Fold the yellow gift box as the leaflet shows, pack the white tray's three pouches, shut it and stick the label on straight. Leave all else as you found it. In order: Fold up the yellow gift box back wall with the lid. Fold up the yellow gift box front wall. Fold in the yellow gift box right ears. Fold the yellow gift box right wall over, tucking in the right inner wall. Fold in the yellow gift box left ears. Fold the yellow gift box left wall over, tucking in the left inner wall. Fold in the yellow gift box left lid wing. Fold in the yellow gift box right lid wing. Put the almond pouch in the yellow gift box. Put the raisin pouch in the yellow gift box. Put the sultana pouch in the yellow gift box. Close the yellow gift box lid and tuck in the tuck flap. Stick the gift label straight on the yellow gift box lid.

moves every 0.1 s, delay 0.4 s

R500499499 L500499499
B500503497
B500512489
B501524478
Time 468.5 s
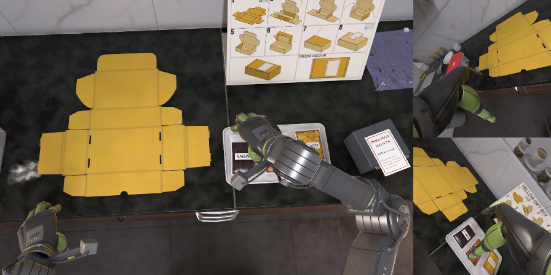C571 R525698313500600500457500590096t515488623i521606624m504606625r487607622l472604602e595694273 L420710265500600499544499410096t515512623i521394624m504394625r487393622l472396602e390693187

B501536467
B502546458
B503554450
B504558446
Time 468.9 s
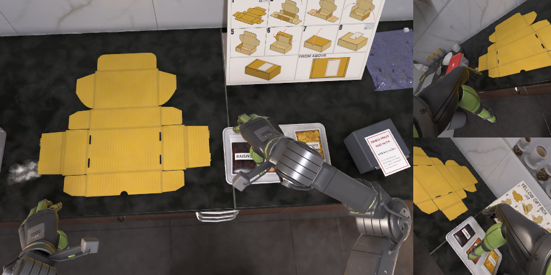C571 R527699311500600500460500592096t515488623i521606624m504606625r487607622l472604602e593694268 L420710267499600499541499409096t515512623i521394624m504394625r487393622l472396602e386693189

B504561444
B504561443
B503559445
B503554450
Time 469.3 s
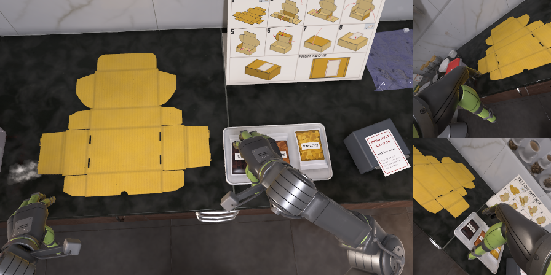C571 R524698297501600500476500597096t515488623i521606624m504606625r487607622l472604602e586694248 L411710272500600499525499403096t515512623i521394624m504394625r487393622l472396602e369693199

B502548456
B502539463
B501528474
B500516485
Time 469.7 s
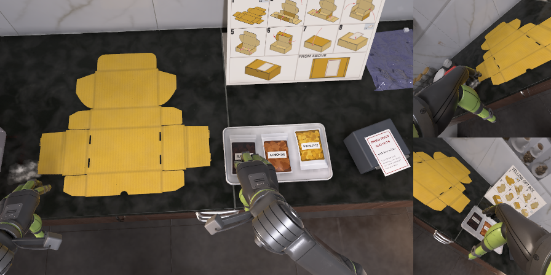C571 R522698287501600500490500599096t515488623i521606624m504606625r487607622l472604602e574694225 L406710277500600499511499401096t515512623i521394624m504394625r487393622l472396602e352693214

hold
hold
hold
hold
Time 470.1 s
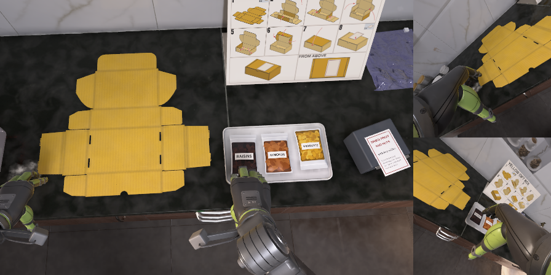C571 R519698281501600500498500600096t515488623i521606624m504606625r487607622l472604602e566695215 L403710281500600499503499400096t515512623i521394624m504394625r487393622l472396602e345693223

hold
hold
hold
hold
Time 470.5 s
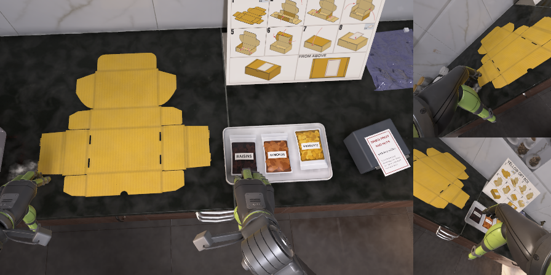C571 R521699280500600500498500600096t515488623i521606624m504606625r487607622l472604602e566694215 L405710281499600499502499400096t515512623i521394624m504394625r487393622l472396602e344693223

hold
R500495499e500496500 L500495499e500496500
R499487499e500489500 L499487499e500489500
R499479499e499481501 L499479499e501481500
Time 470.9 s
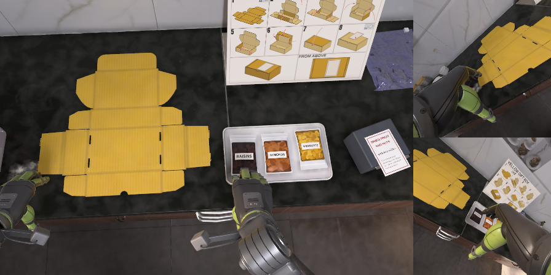C571 R520699280500600500498500600096t515488623i521606624m504606625r487607622l472604602e566694215 L404710281499600499502499400096t515512623i521394624m504394625r487393622l472396602e344693223

R499475499e499477501 L500475499e501477501
R500473499e499476501 L500474499e501476501
R500476499e500477501 L500476499e500477500
R500482499e500481499 L500481499e500481500
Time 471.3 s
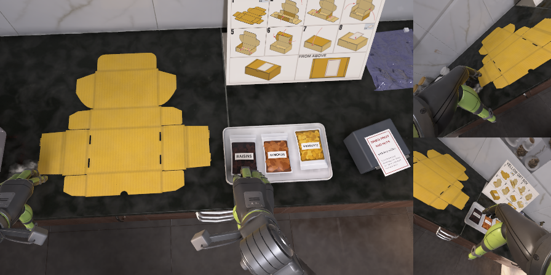C571 R520692280500600500498500600096t515488623i521606624m504606625r487607622l472604602e566690215 L404704281499600499502499400096t515512623i521394624m504394625r487393622l472396602e344688223

R500490498e500489499 L499490499e499489499
hold
L499500498
hold
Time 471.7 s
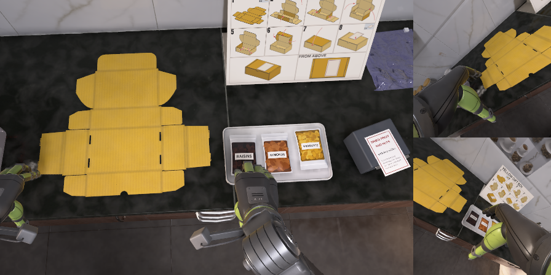C571 R520684281500600500498500600096t515488623i521606624m504606625r487607622l472604602e566680215 L404695281499600499503499400096t515512623i521394624m504394625r487393622l472396602e345678223

hold
hold
Rm500497500
Ri498500500m500480498r500487501l500497502
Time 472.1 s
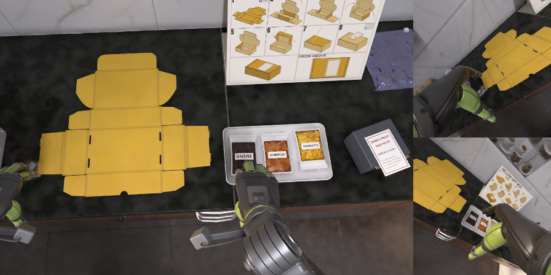C571 R520683280500600500498500600096t515488623i521606624m504606625r487607622l472604602e566679215 L404695281499600499502499400096t515512623i521394624m504394625r487393622l472396602e344677223

Ri496500500m501453483r500460494l502476507
Ri495500500m502444459r502439468l506444494
Rm502460454r503449451l507439465
Ri498500500m501484467r502475453l504462454
Rm501497486r501495474l501490464
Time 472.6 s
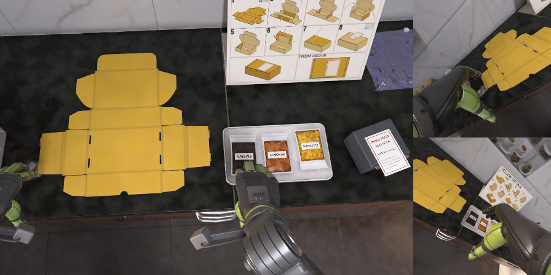C571 R520683280500600500498500600091t515488623i519606624m504583622r487590622l472598606e566679215 L404695281499600499502499400096t515512623i521394624m504394625r487393622l472396602e344677223

Rl500500488
Rl501500498
R498499499r500500499l501500498
R495500500500500503500l500501497
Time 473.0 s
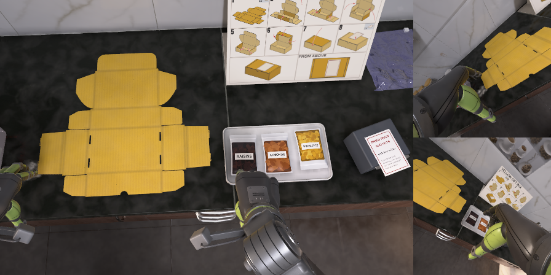C571 R520683280500600500498500600071t515488623i516605624m506544575r490540568l478538563e566679215 L404695281499600499502499400096t515512623i521394624m504394625r487393622l472396602e344677223

R491501501499501507500l500501497
R485502502497502511500e498502502
R479503503496503515500e497502503 L500499499
R474503503495504519500e497504503
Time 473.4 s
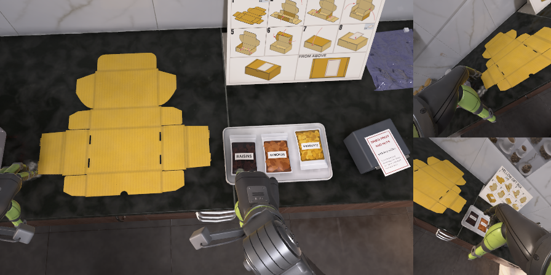C571 R519683281499600500498500600072t515488623i516605624m506543575r490540566l479538561e566679215 L404695281499600499502499400096t515512623i521394624m504394625r487393622l472396602e344677223

R469502503493505523500e496508503
R465500503491506528500e495507504
R462497504488508532500e494509504
R461493504484510535500e493510505
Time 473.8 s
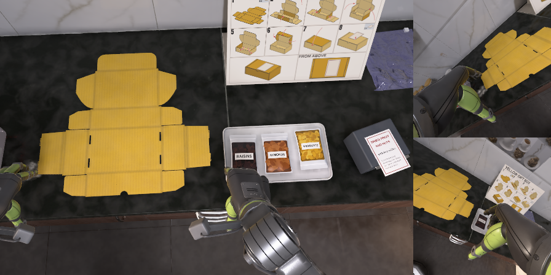C571 R508685282473596494503507600072t515488623i516605624m506543575r490540566l478539559e565680216 L404695281499600499502499400096t515512623i521394624m504394625r487393622l472396602e344677223

R460487505481511538500e492511505
R462484507477513541500e492510505
R467479511472515543500e492512504
R473475515467515545500e490513505
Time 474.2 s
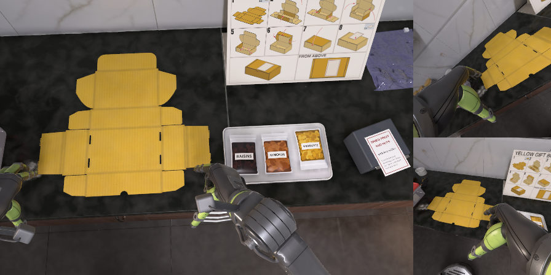C571 R492683284434574484506526596072t515488623i516605624m506543575r490540566l478539559e562684218 L404695281499600499502499400096t515512623i521394624m504394625r487393622l472396602e344677223

R481473521462515547500e490514504
R490474527458515547500e489514504
R499478533454515548500e489516503
R508483539452514548500e489514503
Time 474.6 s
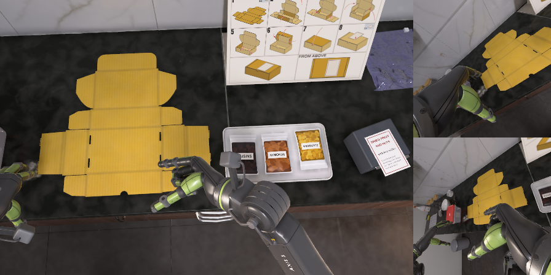C571 R474670290401501487491569571072t515488623i516605624m506543575r490540566l478539559e559689220 L404695281499600499502499400096t515512623i521394624m504394625r487393622l472396602e344677223

R515493543450512549500e488515503
R519501545449510549500e486515504
R517509543451508547500e485513505
R515516541452506547500e484510506
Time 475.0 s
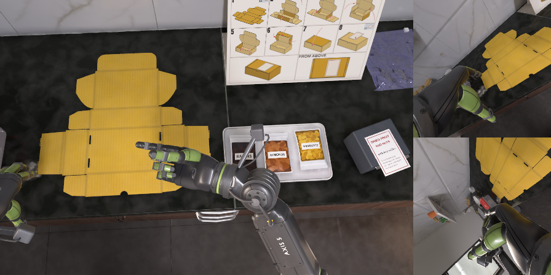C571 R475660305420444523451582528072t515488623i516606624m506543575r490540566l478539559e554695222 L404695281499600499502499400096t515512623i521394624m504394625r487393622l472396602e344677223

R513523538454505546500
R511530534456505545500
R509537530458504544500
R507541525461504543500
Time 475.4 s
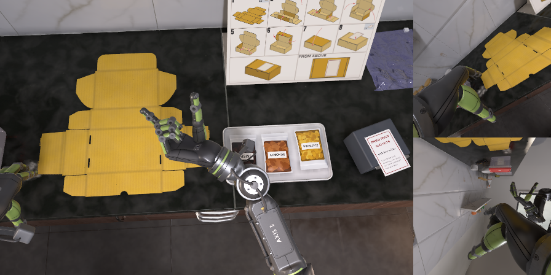C571 R485664327473443578406532490072t515488623i516606624m506543575r490540566l478539559e548700224 L404694281499600499502499400096t515512623i521394624m504394625r487393622l472396602e344677223

R505543520463505541500
R503543515465506539500
R500542510468506536500
R498540507472506532500
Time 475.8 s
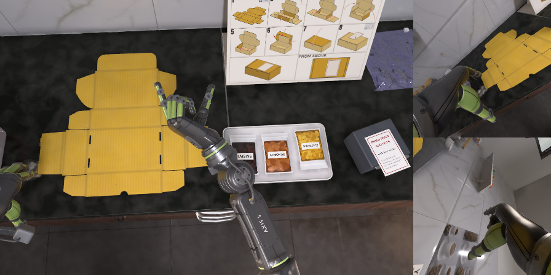C571 R491685343502503600411454503072t515488623i516606624m506543575r490540566l478539559e542704226 L404695281499600499502499400096t515512623i521394624m504394625r487393622l472396602e344677223

R497536504475507529500
R497532501478507526500e491503503
R497528499482506522500e494501503
R497523498485506518500
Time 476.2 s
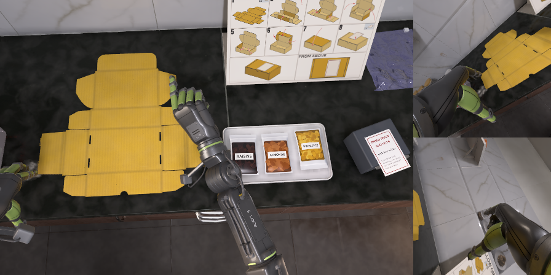C571 R491705348497548588447425539072t515488623i516606624m506543575r490540566l478539559e537706227 L404695281499600499502499400096t515512623i521394624m504394625r487393622l472396602e344677223

R497518498488505514500
R498512498491503509500
R499507498495502506500
R500502499498501503500
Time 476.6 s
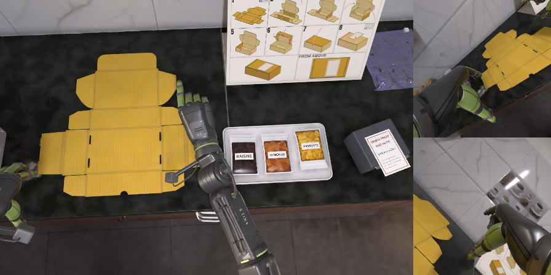C571 R489717348487566574474426561072t515488623i516606624m506543575r490540566l478539559e533708228 L404695281499600499502499400096t515512623i521394624m504394625r487393622l472396602e344677223

hold
hold
hold
hold
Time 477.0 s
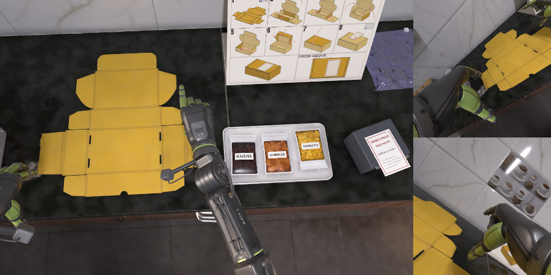C571 R488722347483571569484429569072t515488623i516606624m506543575r490540566l478539559e532708228 L404695281499600499502499400096t515512623i521394624m504394625r487393622l472396602e344677223

R500498498
R500497498
R501497498
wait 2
R499511506t500502501i500498501 L497508518508502499500t500498501i500502501m500502500r500502500l500502501
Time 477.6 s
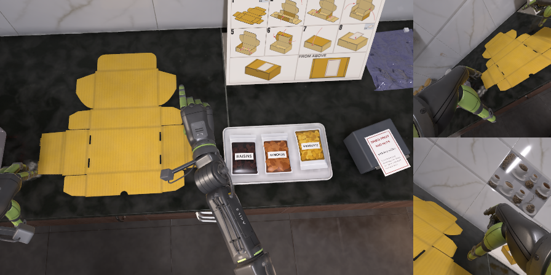C571 R488721347483571569483429569072t515488623i516606624m506543575r490540566l478539559e532708228 L404695281499600499502499400096t515512623i521394624m504394625r487393622l472396602e344677223

R499523515500500499500t500512501i500489501 L493517538516503499500t500489501i500512501m500512500r500512500l500509505
R498529520 L490521546518504499500r500512500l500508504
R498526518t500513501i500486501 L491521546519504498500t500487500i500512500m500512500r500512500l500507503
R499515509i499487500 L492521545519504498500t500488500i500511500m500512500r500512500l501511503
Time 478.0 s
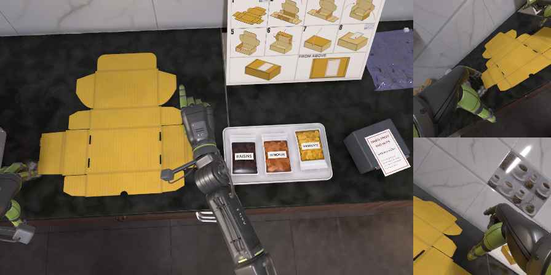C571 R489723348483571569483429569071t515488623i516605624m506543575r490540566l478539559e531708229 L404696284500600504501504400096t515512623i521395624m504394625r487394622l472396603e344679222

R500503501t500505498i500487500 L492520544519504499500t500487500i500512500m500512500r500512500l500513502
Rt500509500i500489500 L493520544520504499500t500486500i500512500m500512500r500512500l500512500e506520497
Rt500511500i500495500 L493521545520504498500t500499500i500502500m500504500r500506500l499503499e510521500
Rt500512500i500495500 L492521546520504498500t500490499i500504499m500502499r500505500l500501499e516523503
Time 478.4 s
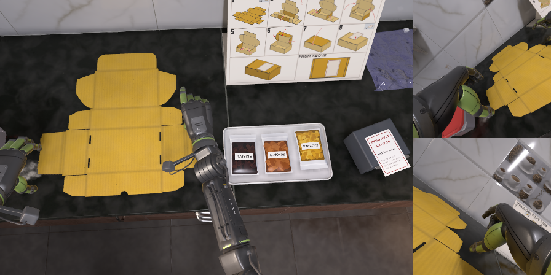C571 R488734356483571568482430569048t515503625i515588626m506543575r490540566l478539559e520705234 L400705306503596529496530405071t515496624i521411625m504409625r488409622l473410609e343688219

Rt500502500i500496500 L492523546519504498500t500498500i500505500m500505500r500504500l500502500
Rt501512498i502483497m500500498r500501498l501500499 L493524544517504499500t500496500i500505500m500505500r500504500
Rt500503500i500499500m499500500r500501500l501500500 L495528541515503499500t500499500m500504500
Ri500498500 L497534534t500489498i500505499
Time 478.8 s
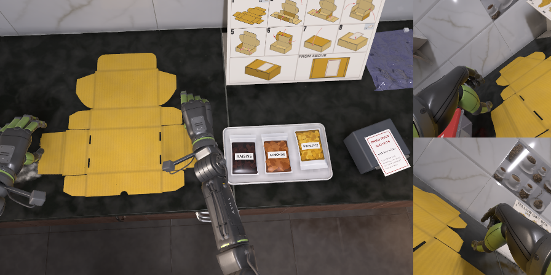C571 R488734355483571568483430569032t515514625i515578625m506543575r490540566l478539559e520706234 L396714327508584554491555417052t515487624i521420625m504419625r488420622l472419609e347696218

R501499498i498508501m500500501r500500501l500500501 L499539527503500500500t500499500i500501500m500501500
R501503498i499504500 L501530517t500494500i500504500m500503500
R500508498 L502520505t500505501i500498500m500501500
R499511498 L501513499i500498500
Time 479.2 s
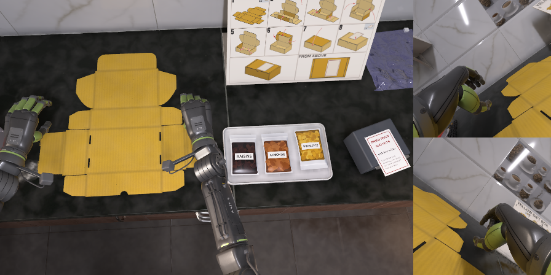C571 R488734356483571568483430569023t515519624i516571625m506543574r490541566l479539559e520706234 L394727346512572569489570429041t515480624i521425625m504424625r488424622l473422609e362705224

R500511498 L500511498
R500511498 L500511498
R500511498 L501511498
R500507498 L501507498
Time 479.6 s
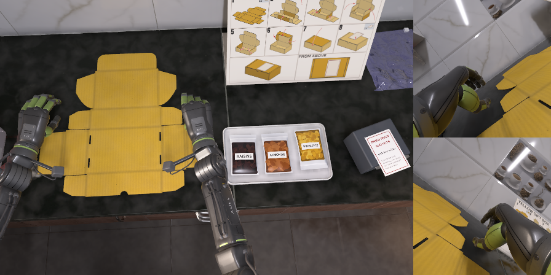C571 R488738356483571568483430569026t515519625i515575625m506543574r490541566l479539560e517706234 L394738351511571570489571430040t515481624i521425625m504425625r488424622l473422609e372708227

L501502499
Rt500497500
Rt500496500
R500501498t500495500 L500500499
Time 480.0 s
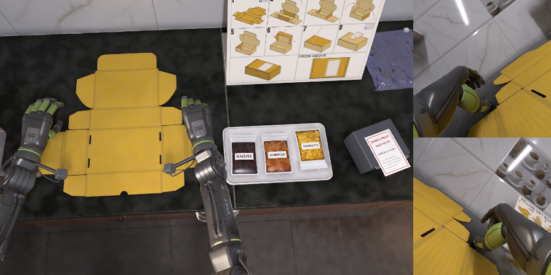C571 R488742356483571569483429569023t515521624i515575625m506543574r490541566l479539560e514706235 L394742351511571570489571430040t515480624i521425625m504425625r488424622l473422609e376710227

R496502493 L504501494t500503501
R491502486t500494501 L509503488t500504501
R494502482498501500500 L511502484498500500500
R499501481496501499500t501492501 L510501482496500501500t501508501
R503501481493500498500t501491501 L510501482493500501500t502509501
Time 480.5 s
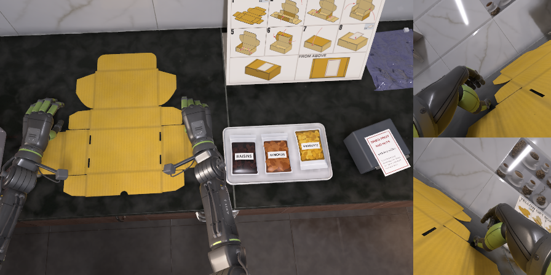C571 R487742355483571569482429569022t514522623i515575625m506543574r490541566l479539560e514707234 L395742350511571570489571430038t514478624i521425625m504425625r488424622l473422609e376710226

R506502480491500498500t501490501 L510502481491500501500t502509501
R508503474488500497500t501490501e536493493 L510502475487499502500t503510501
R508504465483500496500t501490501 L510504466483499502500t502510501
R506505461481500496500t501489501 L508505462482499502500t502511500e473484496
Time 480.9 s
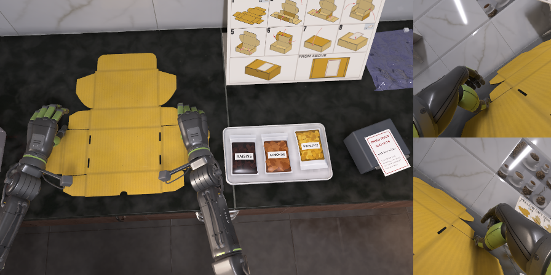C571 R485742349485574566482432571022t514522624i515575625m506543574r490540566l479539560e521714228 L398742344511573567488568428037t514477624i521425625m504425625r488424622l473422609e370714222

R502506461482500496500t501489501 L505506462482499503500
R500507463482500496500t501488501 L503506464482499503500t502512500
R501508464482500496500 L502507465482499502500t501512501
R502508469485500496500t500488501 L501507470485499502500
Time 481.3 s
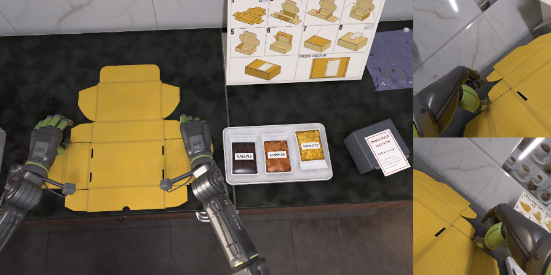C571 R489742337489585551480448583023t515521624i515575625m506543574r490540566l479539560e537710225 L402743332508585551488552415038t515478624i521425625m504425625r488424622l473422609e359709219

R501507474488500497500t500487501 L501506476488500502500
R502498485492500498500 L499498486492500501500t500511501
R504486496 L496486496496500501500
R503475500t499492500 L498474499t499507501
